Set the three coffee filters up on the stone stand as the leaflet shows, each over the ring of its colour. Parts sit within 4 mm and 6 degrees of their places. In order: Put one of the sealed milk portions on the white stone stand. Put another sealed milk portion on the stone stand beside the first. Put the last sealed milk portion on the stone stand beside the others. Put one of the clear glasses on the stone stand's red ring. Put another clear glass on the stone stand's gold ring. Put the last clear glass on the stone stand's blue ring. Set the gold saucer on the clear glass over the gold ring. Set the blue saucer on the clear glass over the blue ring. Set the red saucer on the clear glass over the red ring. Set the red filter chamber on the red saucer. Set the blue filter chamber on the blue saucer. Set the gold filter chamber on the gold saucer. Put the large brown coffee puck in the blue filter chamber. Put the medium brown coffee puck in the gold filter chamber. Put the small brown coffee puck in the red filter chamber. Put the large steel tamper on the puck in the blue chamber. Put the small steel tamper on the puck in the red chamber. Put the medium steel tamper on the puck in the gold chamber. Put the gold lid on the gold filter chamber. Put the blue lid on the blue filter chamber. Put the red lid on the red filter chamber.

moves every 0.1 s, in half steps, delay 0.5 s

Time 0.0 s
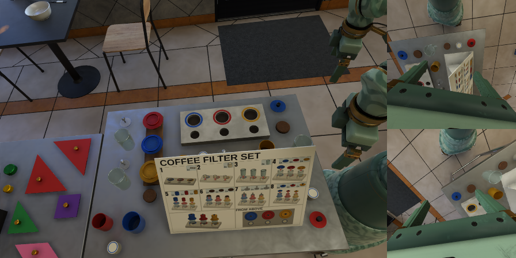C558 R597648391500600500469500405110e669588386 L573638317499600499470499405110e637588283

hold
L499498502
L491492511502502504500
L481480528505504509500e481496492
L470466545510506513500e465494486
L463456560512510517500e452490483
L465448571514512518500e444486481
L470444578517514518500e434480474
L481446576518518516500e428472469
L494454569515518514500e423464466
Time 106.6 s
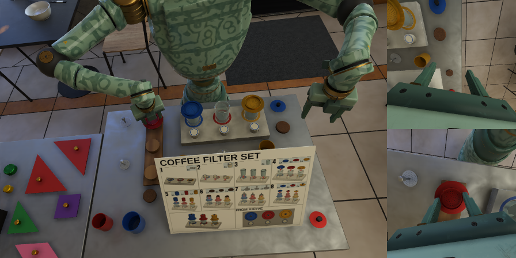C558 R439698385492598518591500541053e377624394 L581663354500600500597500475072e609618420

R518450499
R534434499
R555426495500500500500
R571428494
R581432494
R586438493
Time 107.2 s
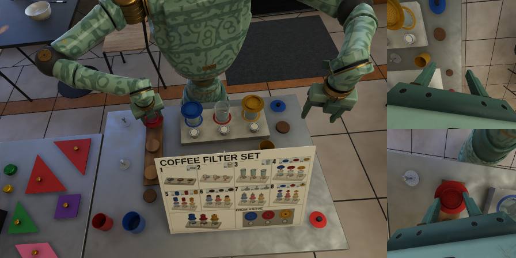C558 R440694385492598518591500541053e376623394 L581663354500600500597500475072e609618420

R590448492
R597460492e588480449
R600472492
R603480491
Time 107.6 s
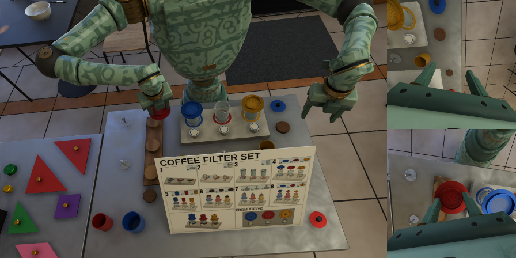C558 R452679384492598518591500541053e383617386 L581663354500600500597500475072e609618420

R603486491
R600492492
R585502492
R563514493
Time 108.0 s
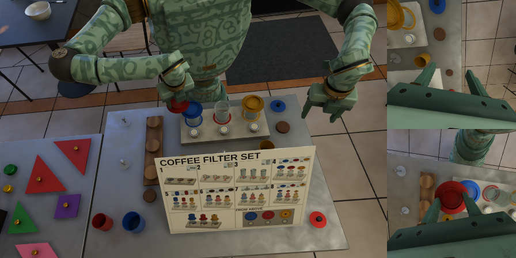C558 R472669383491598518591501541053e401610374 L581663354500600500597500475072e609618420

R535524497
R514528498e511530499
R503520500
R498508499
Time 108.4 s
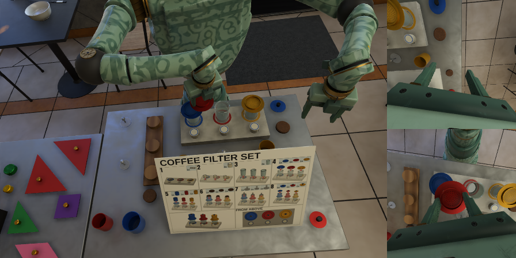C558 R493667381491598518591501541053e423607368 L581663354500600500597500475072e609618420

R498502499
hold
hold
R499500502
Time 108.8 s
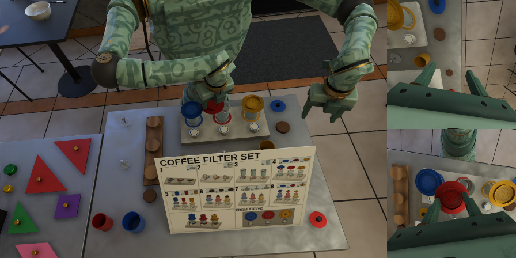C558 R500672381492598518591500541053e432611367 L581663354500600500597500475072e609618420

hold
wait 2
R506502505
R516504512
R528510519
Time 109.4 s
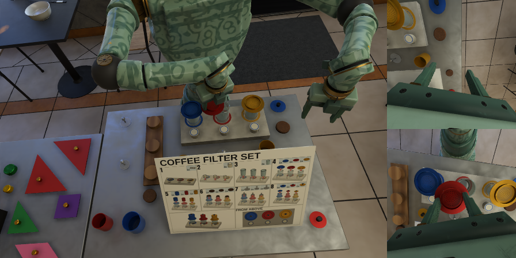C558 R500672380492598518591500541053e432612367 L581663354500600500597500475072e609618420

R536514525
R536520525
R530524523
R517522513
R505520506
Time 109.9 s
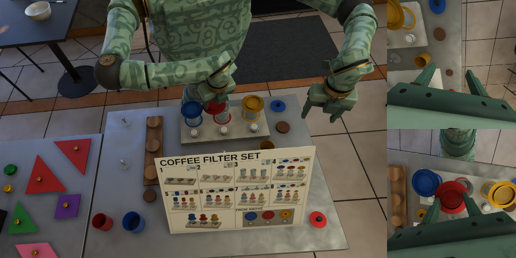C558 R502673382492598518591500541053e434612367 L581663354500600500597500475072e609618420

R499516502
R499514502
R500512500
R500510500
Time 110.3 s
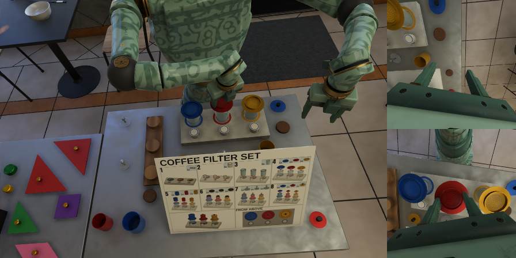C558 R509678387491598518591500541053e441615367 L581663354500600500597500475072e609618420

R500508500
R499508502
hold
hold
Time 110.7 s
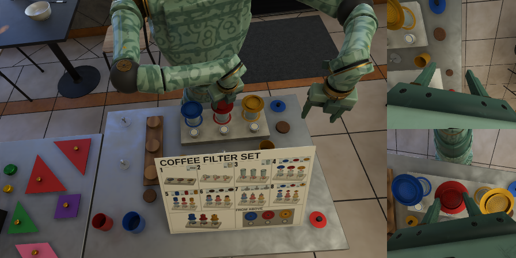C558 R509681387492598518591500541053e442618367 L581663354500600500597500475072e609618420

R500500500500500500513
hold
hold
hold
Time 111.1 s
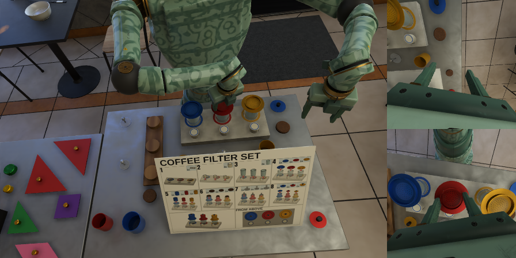C558 R509683387492598518591500541053e442619367 L581663354500600500597500475072e609618420

R499496502
R499486502
R495472496498500499500
R484464485497502498500
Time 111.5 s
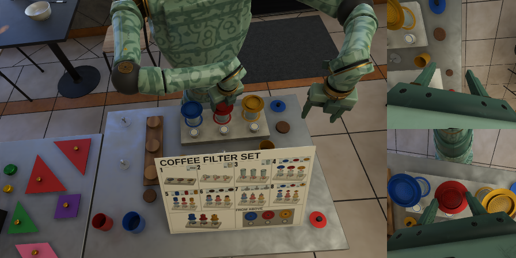C558 R509683387492598518591500541066e442619367 L581663354500600500597500475072e609618420

R466464471496504499500e457480497
R444476451492508497500
R429488435490510497500
R420492427488512496500
R418494426488512496497
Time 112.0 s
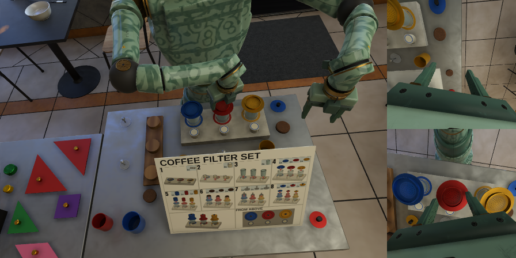C558 R508680386492598518591500541066e442617367 L581663354500600500597500475072e609618420

R416496425487512497500
R416496425487512497500
R416496425487512497500
R416498425487512497500e436512527
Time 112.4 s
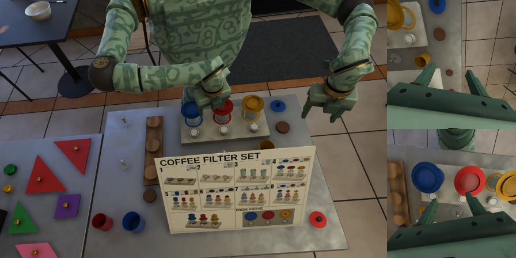C558 R496675375496599512594500535066e429614367 L581663354500600500597500475072e609618420

R416500425487512500500
R416500425487512500500
R416500425486510499500
R416500425486512499500
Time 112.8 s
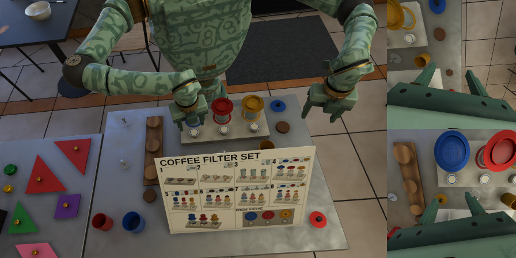C558 R479674358500600503596499527063e410614370 L581663354500600500597500475072e609618420

R416502425486512499500
R415502424486512499500
R416504425486512499500
R416504425486512499500
